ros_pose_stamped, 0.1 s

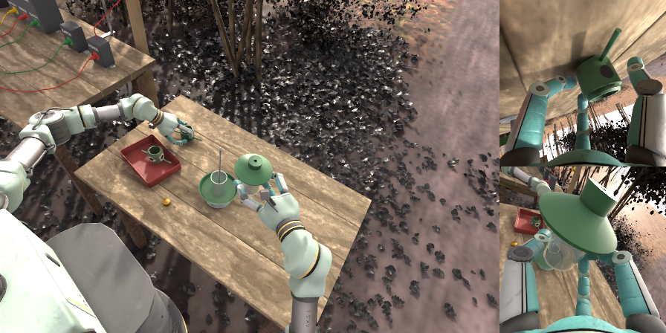R 559 -116 1071, 43 88 -22, 90 -44 0, 38, tips 0 -62 151, 8 6 142, -7 6 141. L 673 361 756, 55 -33 -76, 51 86 0, 63, tips 0 80 148, 17 -10 146, -17 -10 145. Base. Camera 203 -333 1661, 49 36 -79, 70 -71 11
right_pose: {position: {x: 0.5592, y: -0.1157, z: 1.0711}, orientation: {x: -0.663, y: -0.414, z: -0.529, w: 0.329}}
right_gripper: {position: 0.0380}
right_thumb: {thumb_x: 0.0000, thumb_y: -0.0619, thumb_z: 0.1511}
right_index: {index_x: 0.0077, index_y: 0.0062, index_z: 0.1415}
right_middle: {middle_x: -0.0069, middle_y: 0.0062, middle_z: 0.1413}
left_pose: {position: {x: 0.6727, y: 0.3610, z: 0.7560}, orientation: {x: 0.250, y: 0.905, z: -0.092, w: 0.332}}
left_gripper: {position: 0.0634}
left_thumb: {thumb_x: 0.0000, thumb_y: 0.0795, thumb_z: 0.1479}
left_index: {index_x: 0.0171, index_y: -0.0101, index_z: 0.1458}
left_middle: {middle_x: -0.0170, middle_y: -0.0100, middle_z: 0.1452}
base: {forward: 0.0000, left: 0.0000, turn_left: 0.000}

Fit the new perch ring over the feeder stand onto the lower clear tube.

right_pose: {position: {x: 0.5591, y: -0.1155, z: 1.0714}, orientation: {x: -0.663, y: -0.414, z: -0.529, w: 0.330}}
right_gripper: {position: 0.0232}
right_thumb: {thumb_x: 0.0000, thumb_y: -0.0519, thumb_z: 0.1521}
right_index: {index_x: 0.0049, index_y: 0.0010, index_z: 0.1388}
right_middle: {middle_x: -0.0038, middle_y: 0.0011, middle_z: 0.1384}
left_pose: {position: {x: 0.6726, y: 0.3611, z: 0.7561}, orientation: {x: 0.249, y: 0.905, z: -0.093, w: 0.332}}
left_gripper: {position: 0.0514}
left_thumb: {thumb_x: 0.0000, thumb_y: 0.0695, thumb_z: 0.1509}
left_index: {index_x: 0.0111, index_y: -0.0071, index_z: 0.1428}
left_middle: {middle_x: -0.0120, middle_y: -0.0070, middle_z: 0.1422}
base: {forward: 0.0000, left: -0.0001, turn_left: 0.000}
